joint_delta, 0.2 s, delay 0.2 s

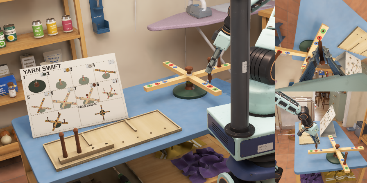R joints 65 43 63 114 -26 33 -46, 528 -35 1001, 28 35 -90, -78 62 0, 13. Torso joints 411. Camera -1073 648 1677, 89 -19 -40, -25 -96 -9

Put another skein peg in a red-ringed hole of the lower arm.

R495501493504494491505489
